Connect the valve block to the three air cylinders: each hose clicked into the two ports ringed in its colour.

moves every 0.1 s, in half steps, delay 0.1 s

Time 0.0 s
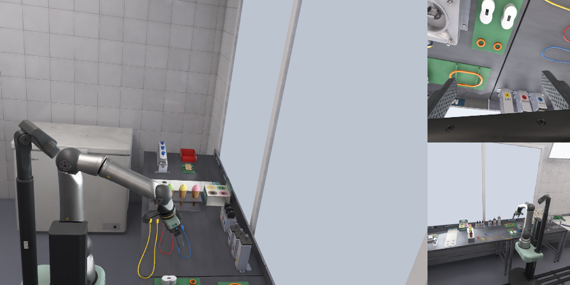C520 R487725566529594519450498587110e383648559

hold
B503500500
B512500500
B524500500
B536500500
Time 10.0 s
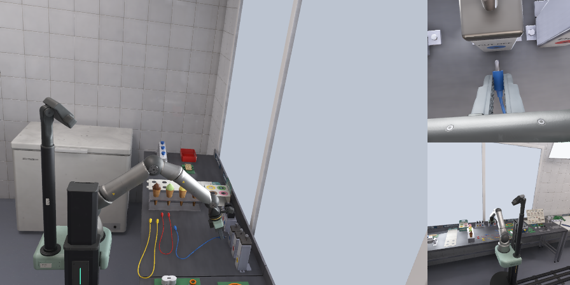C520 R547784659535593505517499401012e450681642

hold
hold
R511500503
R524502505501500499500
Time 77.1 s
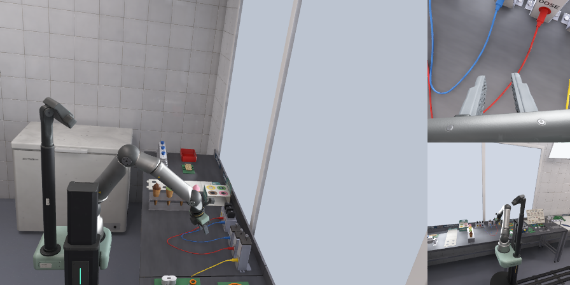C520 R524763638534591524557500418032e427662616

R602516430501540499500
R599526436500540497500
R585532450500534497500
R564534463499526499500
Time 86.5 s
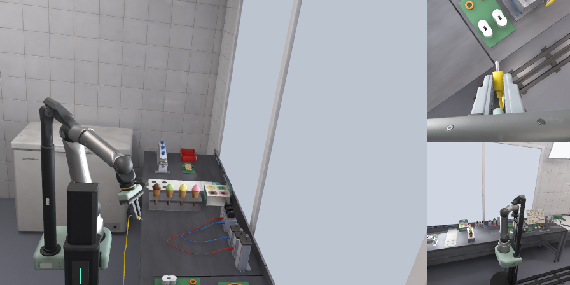C520 R445715580532594488464500407012e354651641

R500500500
hold
hold
hold
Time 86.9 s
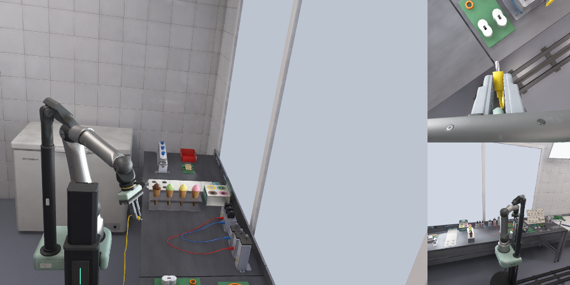C520 R445715580532594488464500407012e354651641

hold
hold
hold
hold
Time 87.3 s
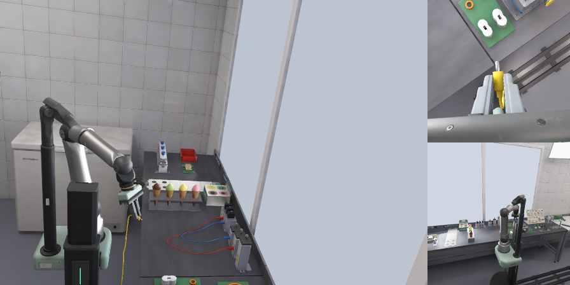C520 R445715580532594488464500407012e354651641

hold
hold
hold
hold
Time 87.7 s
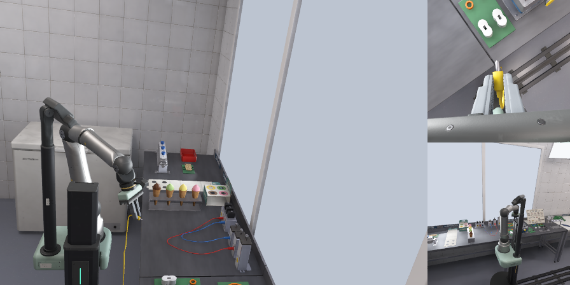C520 R445715580532594488464500407012e354651641

hold
hold
hold
hold
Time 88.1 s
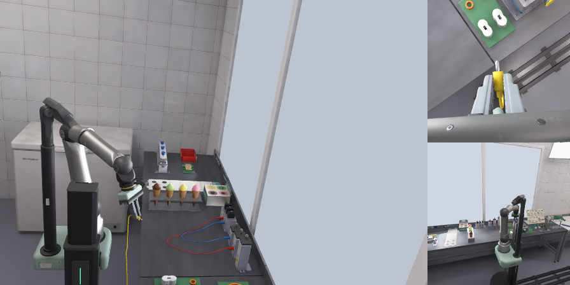C520 R445715580532594488464500407012e354651641

hold
hold
hold
hold
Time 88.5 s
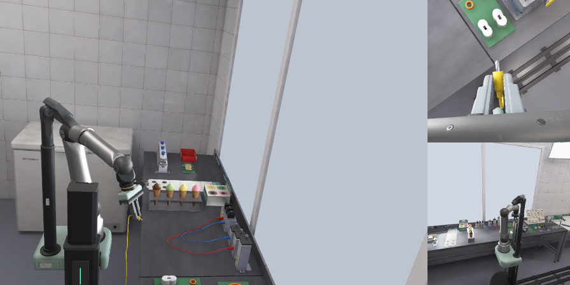C520 R445715580532594488464500407012e354651641

hold
hold
hold
hold
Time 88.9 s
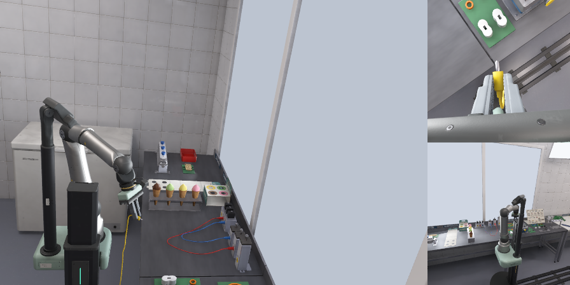C520 R445715580532594488464500407012e354651641

R500492500e501492501
R500480500e501480501
R500466500e500466500
R500454500e500460500
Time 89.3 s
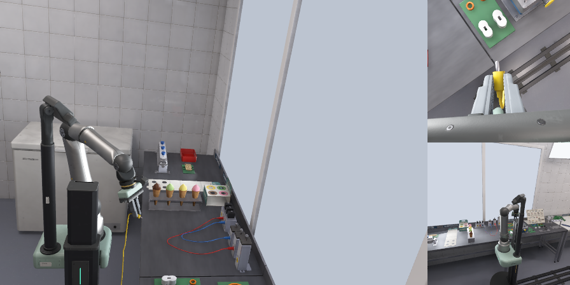C520 R445711580532594488464500407012e354649641

R500448500e500458500
R500454500e500458500
R500458500e500458500
R500458500e500458500
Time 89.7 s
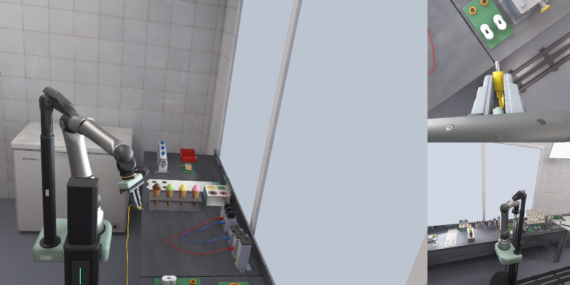C520 R445701580532594488464500407012e354640641

R500458500e500458500
R500458500e500458500
R500460500e500458500
R500466500e501458499
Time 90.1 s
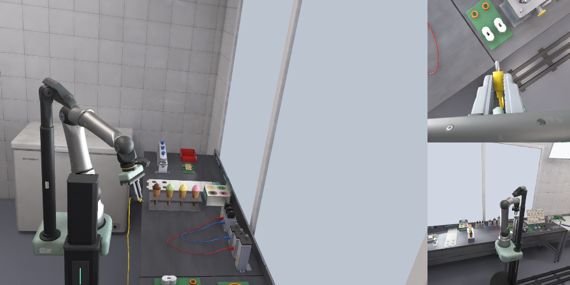C520 R445691580532594488464500407012e354631641

R500476500e501462499
R500488500
hold
hold
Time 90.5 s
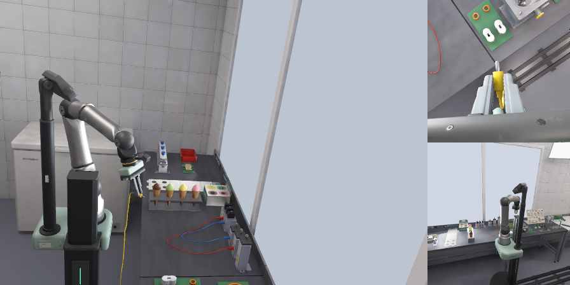C520 R445687580532594488464500407012e354624641

hold
hold
hold
hold
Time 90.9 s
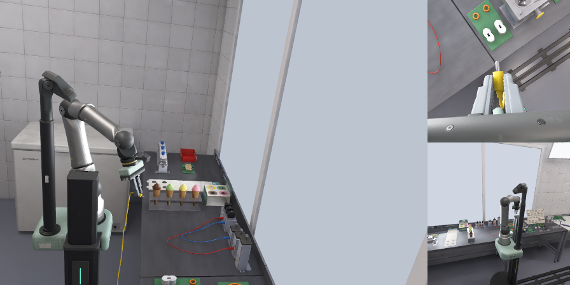C520 R445687580532594488464500407012e354624641

hold
hold
E500499
E495486
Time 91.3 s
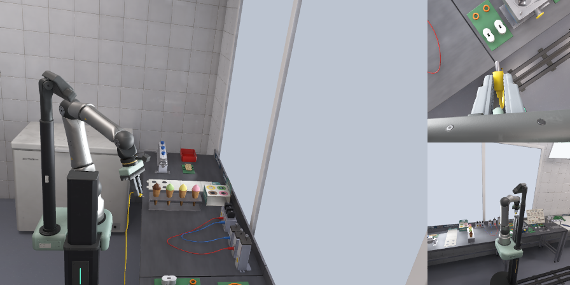C520 R445687580532594488464500407012e354624641

E487459
E477428
E472410
E473413
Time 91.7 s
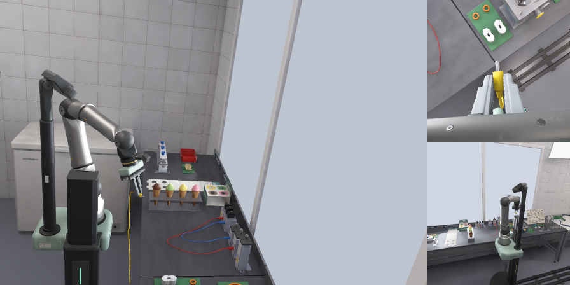C520 R445687580532594488464500407012e354624641

E480438
hold
hold
hold
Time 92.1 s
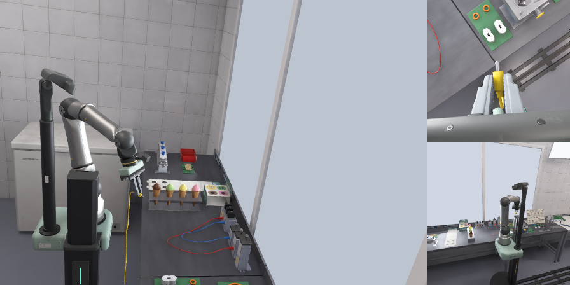C520 R445687580532594488464500407012e354624641

hold
hold
hold
hold
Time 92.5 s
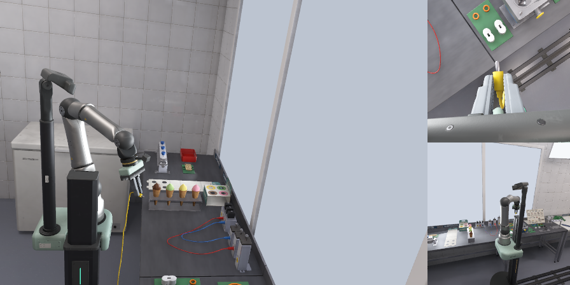C520 R445687580532594488464500407012e354624641

hold
hold
hold
hold
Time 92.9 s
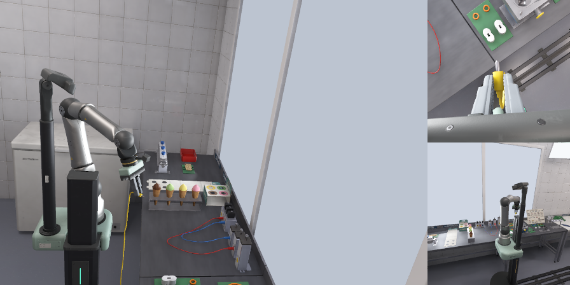C520 R445687580532594488464500407012e354624641

hold
hold
hold
hold
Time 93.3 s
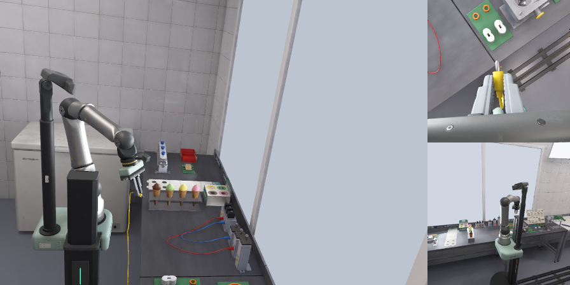C520 R445687580532594488464500407012e354624641

hold
hold
hold
hold
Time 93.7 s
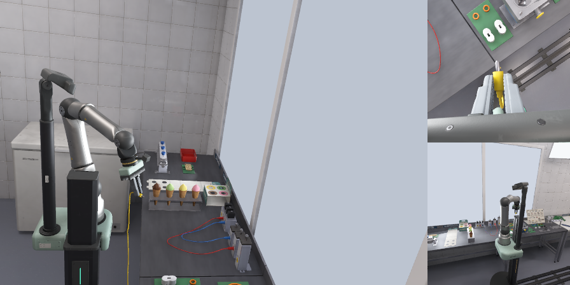C520 R445687580532594488464500407012e354624641

hold
hold
hold
hold
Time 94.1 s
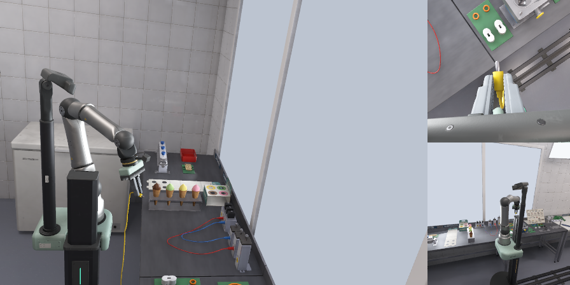C520 R445687580532594488464500407012e354624641

hold
hold
hold
hold
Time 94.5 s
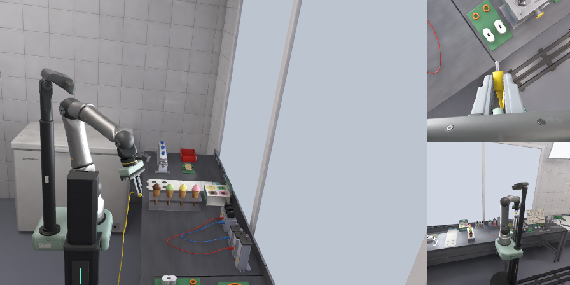C520 R445687580532594488464500407012e354624641

hold
hold
hold
hold
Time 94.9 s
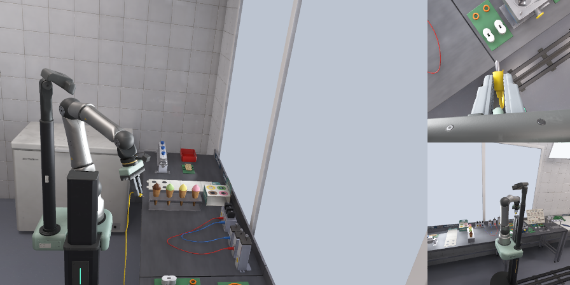C520 R445687580532594488464500407012e354624641

hold
R498498506
R497494513500498500500
R496488528500496500500
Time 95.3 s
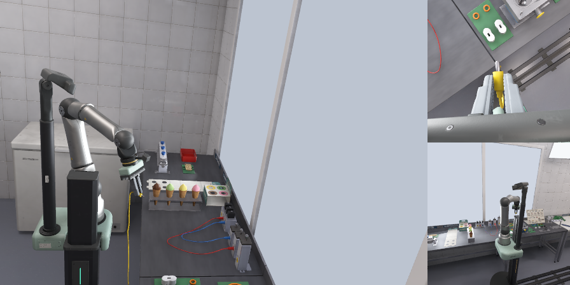C520 R444686581533594488465500406012e353624642

R497482540500494500500
R496474555500492500500
R494468566498490499500
R496462573500488497500e461516521
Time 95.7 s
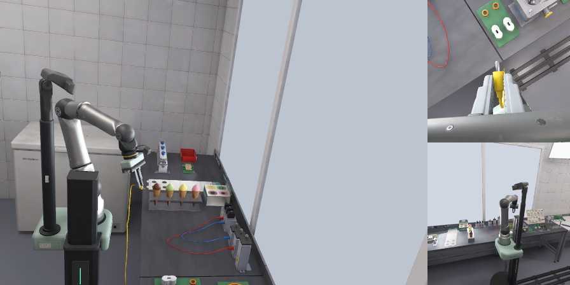C520 R444682591533594489470500405012e348626644

R498456577501488496500e467516517
R504450576501486496500e470514510
R509446573499484494500e478510503
R520444566499484492500e487504497
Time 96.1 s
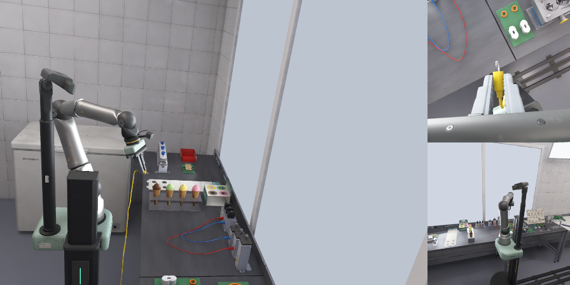C520 R444672607537592492479500402012e340629647

R531442564499484489500e496500492
R538440562500482487500e503498490
R542440560499482484500
R546440556499484484500
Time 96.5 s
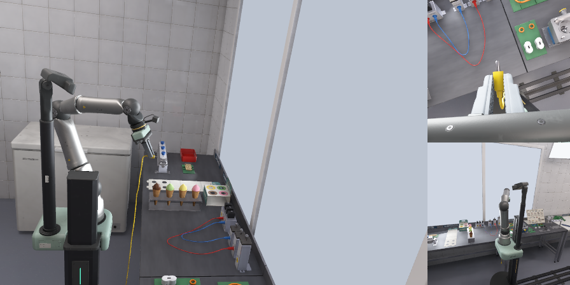C520 R451659622546589496492500400012e339630646

R545440553501484483500
R544438554502482481500
R541434555500482480500e516492492
R537432557502482478500
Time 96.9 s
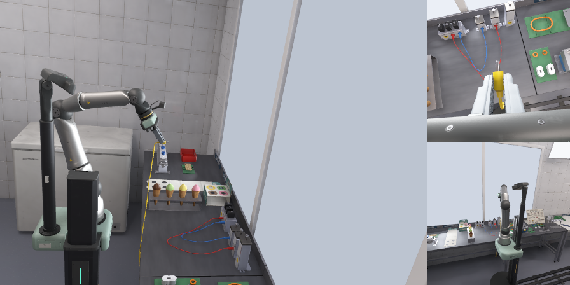C520 R462643635559581503506500400012e343627642

R531430557503482480500
R517426556503482480500
R506426558504482478500
R497426559506482476500e494502495
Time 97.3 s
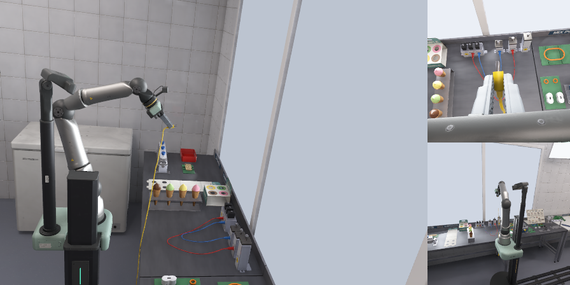C520 R466627648570570514520500402012e345626639

R493424558507482478500e494502495
R490424558507482478500e495500491
R487426559507480478500e496500489
R485426559507480478500
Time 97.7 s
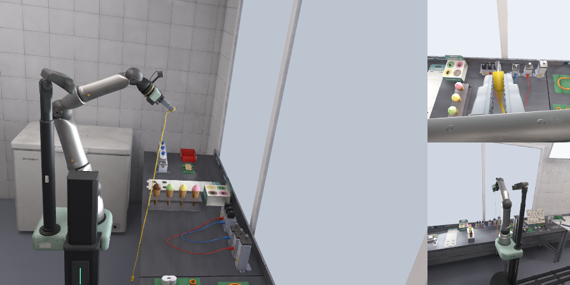C520 R465612659577559526532500405012e344626638

R486424557510482477500
R487422556512482479500
R487422556513482477500
R486422555513482477500e508496493
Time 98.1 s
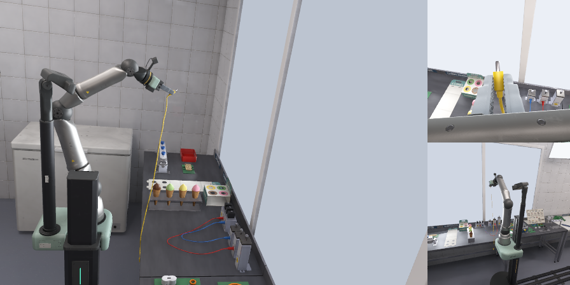C520 R462595672581543541545500411012e344626635

R482420552513484477500
R485422549513486480500
R487426543512486481500
R490432535511488483500
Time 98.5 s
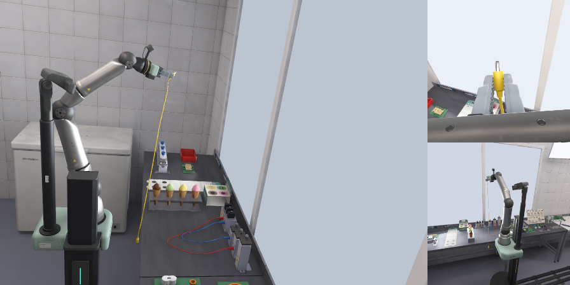C520 R458578683581526553555500417012e347625634

R490440530511490486500
R492448524510492487500
R492454519507494491500
R495460516506496492500e514496508
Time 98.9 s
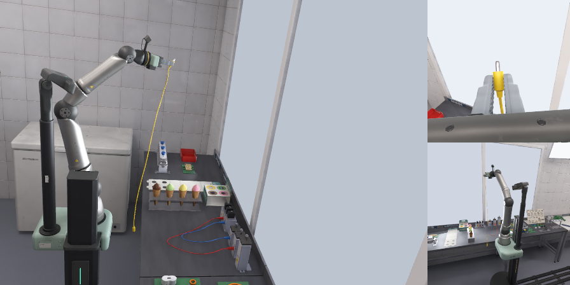C520 R456564690578513561561500421012e353623632

R496466512506498492500e513498510
R495470509505498494500e513498503
R495472509504496495500e514496501
R498474509504496495500
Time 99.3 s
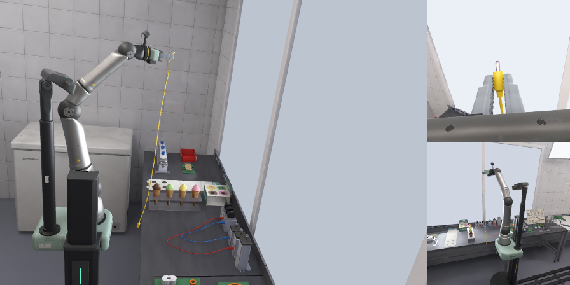C520 R455558692578507562563500422012e355623634

R498474509504498495500
R497474508504498495500
R497476508504498495500
R498480506504498495500
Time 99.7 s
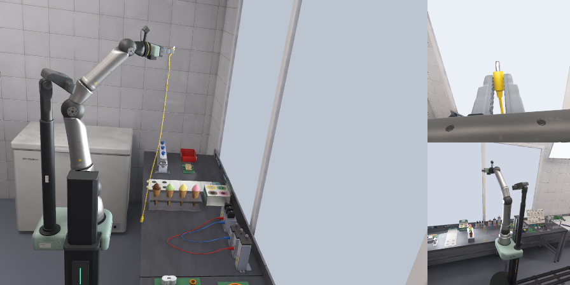C520 R455551694577502564564500423012e359622634

R499484504
R498488503501500498500
R499494502501500498500
hold
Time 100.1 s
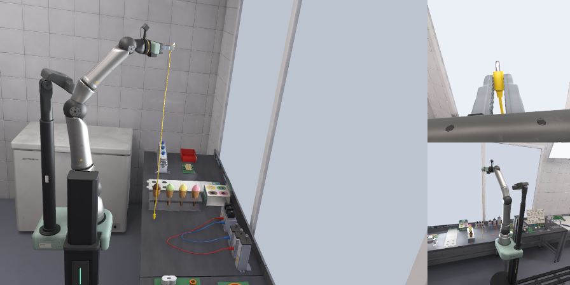C520 R455549695576500564564500424012e361621634

hold
hold
hold
hold
